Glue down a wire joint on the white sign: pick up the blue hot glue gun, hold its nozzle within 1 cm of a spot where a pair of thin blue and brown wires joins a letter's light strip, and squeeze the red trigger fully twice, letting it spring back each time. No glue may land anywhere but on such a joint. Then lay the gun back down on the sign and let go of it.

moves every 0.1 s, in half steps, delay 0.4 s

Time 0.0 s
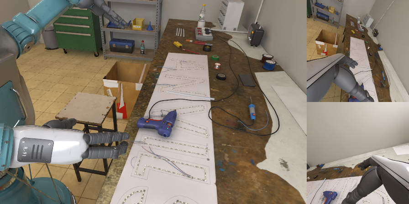C535 R475565320531550581593500464096t515488623i521606624m504606625e406606274 L471539434584544469490456411096t515512623i521394624m504394625e409528490

hold
Rt500506501i500494501m500494500 L502502498498498502500t500494501i500506501m500506500
R501502504496498499500t500511501i500489501m500488500 L503508496493496503500t500489501i500511501m500512500
R500502508493494497500t500511501i500488501m500488500 L507516493485492505500t500489501i500512501m500512500
R502504511491492494500t500512500i500489500m500488500 L512524490476486510500t500488500i500512500m500512500
R503506515487490492500t500505501i500497500m500499500 L514528488471484513500t500498500i500501500m500501500
R505508519483486491500t500516501i500490501m500495500 L515532487469482514500t500489501i500506501m500503500
R504506521481484490500t500502500i500498500 L515532487467482514500t500497500i500502500m500503500
R502506521481486490500t500510500i500494500m500495500 L515532485467482514500t500496500m500505500
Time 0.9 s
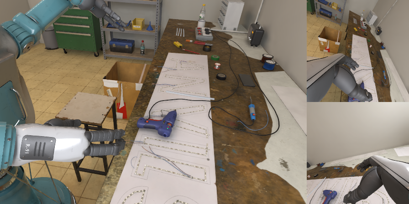C535 R475565321529552580594498467081t515499624i521594626m504595625e406606274 L472542433584544469495449414081t515501624i521406626m504405625e410528489

R502508523482486488500t500495499i500502499m500498500 L515532487467482514500t500499499i500501499m500505500
R504508523482484488500t500496499 L515534487467482514500t500496500i500502500m500502500
R504508523481484490500 L517532487469482514500t501483499i500510500m500506499
R504506521481484490500 L517532487469480514500t500501500i500501500m500501500e506506499
R502508521481484490500 L513530486469478512500
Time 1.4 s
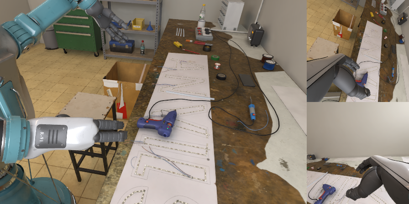C535 R476568326525562575597485480062t515510625i521586626m504588625e407604274 L476550429583546470516427433067t515493625i521412626m504411625e414529487

R502508523481484490500 L510528488471478513500t499509500
R504508523482486488500 L510528488475476516500
R504508523482486488500 L510528490474474518500
R502508523481484490500 L508526487475474516500
R502508523481484490500 L508526489477474516500
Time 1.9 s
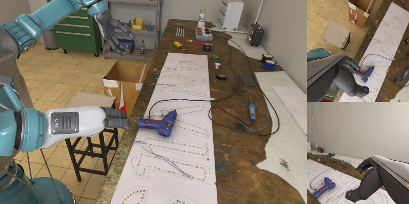C535 R476570332521572566597474498068t515505624i521588625m504588625e409602274 L479558426583548472536415461061t515491624i521415626m504414625e417531487

R502508523482484488500 L508526489477474516500
R504508523482486488500 L510526490475474516500
R502508523481486490500 L508526489475474516500
R502508523481484490500 L508526489474474518500
R502508523481484490500 L510526488476472518500
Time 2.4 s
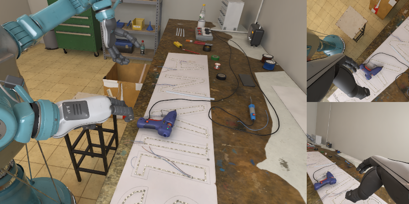C535 R477573337520580556593466516068t515505624i521588625m504588625e412600275 L482566423581555480554416491064t515493624i521414625m504414625e420533485

R504508523481484490500 L510526488477472516500
R502508523482486488500 L510524490479472516500e505502497
R502508523482486488500 L510522492479472516500e505502497
R502508523481484490500 L510520490481472517500
R502508523481484490500 L510520492480470519500
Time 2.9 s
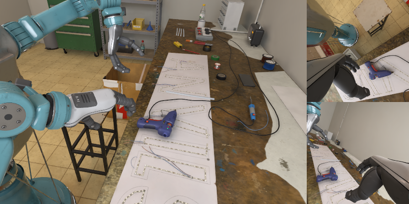C535 R478575344521588543585462537068t515505624i521588625m504588625e415596277 L484574420576564487565429527064t515493624i521414625m504414625e423537484

R502510523481484490500 L510520492482470519500
R502510523480486488500 L510520492482470519500
R502508523482486488500 L510520490482470519500
R501508525481484490500 L510520492482470519500
R502510523481484490500 L512520492483470517500
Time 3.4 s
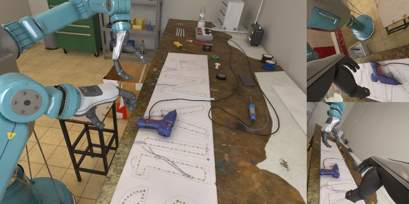C535 R478577349524592532576462553068t515505624i521588625m504588625e418593278 L487579418568573493564445554064t515493624i521414625m504414625e424538483

R502510523481484490500 L512520492483470517500
R502508523482484488500 L510520492480470519500
R501508525482484488500 L510520492480470519500
R502510523481486490500 L513520494482470519500
R502512523481486490500 L513520494484470517500
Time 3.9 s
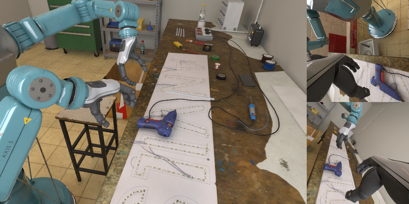C535 R479580354529594520564466569068t515505624i521588625m504588625e421590281 L489585416556583498553466577064t515493624i521414625m504414625e427541482

R500512522479484490500 L515518495484468517500
R500512522482484488500 L517516497484468519500
R502516523482486488500 L519516497484470519500
R502516523481486490500 L519516497484470519500
R502516523481484490500 L519516497484468519500
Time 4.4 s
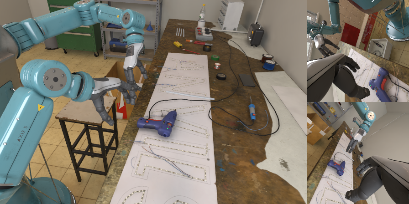C535 R480583360536593508550473582068t515505624i521588625m504588625e424587285 L491590414542591498533487593064t515493624i521414625m504414625e428544482

R500516522481484490500 L518518499484468519500
R500518522482484488500 L516518499484470519500
R502516523482484488500 L516516499486470520500
R502518523481486490500 L518516499486468520500e503500496
R500518522481486490500 L519518497484468517500
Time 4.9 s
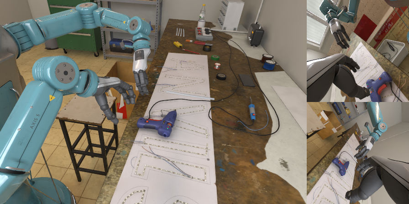C535 R481587365544590498536485592068t515505624i521588625m504588625e426584288 L496595413526596494506505600064t515493624i521414625m504414625e430547481

R500516522479484490500 L518518499484468517500
R502516521481484490500 L520518502484468519500
R500518522481484490500 L522518504484468519500
R500518522482484488500 L523518508484468517500
R500516520482484488500 L524518511484468517500
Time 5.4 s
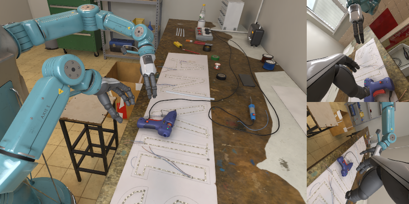C535 R481591371554584489522498597068t515505624i521588625m504588625e428582293 L500600412511598486476517596064t515493624i521414625m504414625e431549480

R502518521481486490500 L526518513486468518500
R502518523481486490500 L526518511484468517500
R500518522481484490500 L526520513484468517500
R500516522482484488500 L526520515484468517500
R500518520482484488500 L526520513484468517500
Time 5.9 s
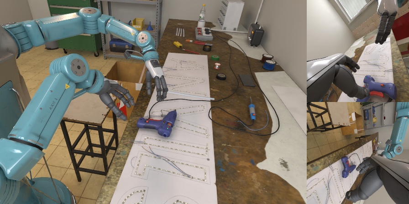C535 R482595376563576484508514599068t515505624i521588625m504588625e430580297 L505604414500596473446523581064t515493624i521414625m504414625e432552480

R500518520481484490500 L526518513484468517500
R500518520481486490500 L526518513484468517500
R501516518483488491500 L524520513487468516500
R501514516485488491500 L522518512487470516500
R502510513489490494500 L519514510489476514500
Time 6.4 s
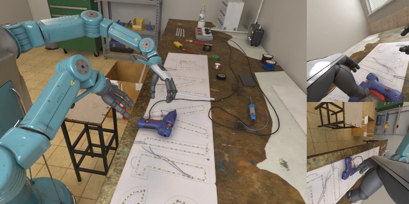C535 R482600383573565481496532595068t515505624i521588625m504588625e431578304 L513609417494590458420521556064t515493624i521414625m504414625e433556479

R500506508493494497500 L513510507492482509500
R499504504 L507506503495490505500
L502502500498496502500
hold
R500500500 L500500500
